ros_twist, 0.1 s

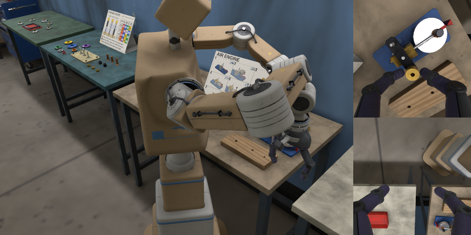R 305 -360 1157, 0 0 -100, -57 82 0, 80, tips 0 -49 146, 0 48 147. L 443 99 961, 0 0 -100, -2 -100 0, 27, tips 0 22 146, 0 -21 146. Base. Camera -28 -1006 1794, 3 83 -55, 99 -7 -7

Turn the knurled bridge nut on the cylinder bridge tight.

right_twist: {linear: {x: -0.001, y: -0.003, z: -0.001}, angular: {x: 0.00, y: 0.00, z: 0.00}}
right_gripper: {position: 0.081}
right_thumb: {thumb_x: 0.000, thumb_y: 0.000, thumb_z: 0.000}
right_index: {index_x: 0.000, index_y: 0.000, index_z: 0.000}
left_twist: {linear: {x: -0.005, y: -0.001, z: -0.002}, angular: {x: 0.00, y: 0.01, z: 2.10}}
left_gripper: {position: 0.028}
left_thumb: {thumb_x: 0.000, thumb_y: 0.000, thumb_z: 0.000}
left_index: {index_x: 0.000, index_y: 0.000, index_z: 0.000}
cmd_vel: {linear: {x: 0.000, y: 0.000}, angular: {z: 0.00}}
